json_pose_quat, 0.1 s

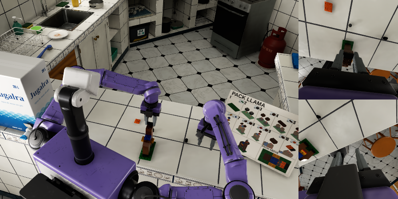R 460 -320 211, 0 0 -100, 0 -100 0, 45. L 493 -14 160, 0 0 -100, 28 -96 1, 31. Base. Camera -303 -459 1084, 66 38 -65, 51 -86 2
{"right": {"position": [0.460, -0.320, 0.211], "rotation": [0.000, -1.000, -0.001, 0.001], "gripper": 0.045}, "left": {"position": [0.493, -0.014, 0.160], "rotation": [0.002, 0.990, 0.143, 0.001], "gripper": 0.031}, "base": [0.000, 0.000, 0.000]}

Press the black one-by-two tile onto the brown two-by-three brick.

{"left": {"position": [0.493, -0.013, 0.155], "gripper": 0.021}}
